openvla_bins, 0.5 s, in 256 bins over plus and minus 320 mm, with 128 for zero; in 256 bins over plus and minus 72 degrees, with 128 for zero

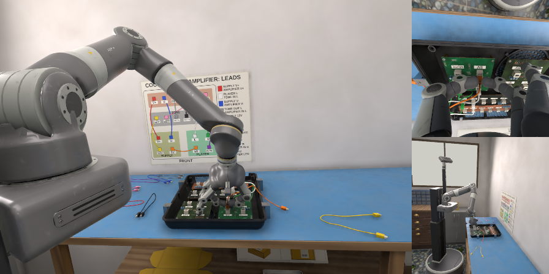R 73 233 773, 5 89 46, -99 -1 12, 4, tips 0 -16 158, 30 95 176, 0 12 161, -30 95 176. Base. Camera 437, -8 -98 -19

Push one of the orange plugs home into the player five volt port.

128 128 128 125 128 128 0 128 130 127 128 128 128 128 126 126 128 128 128 128 128 128
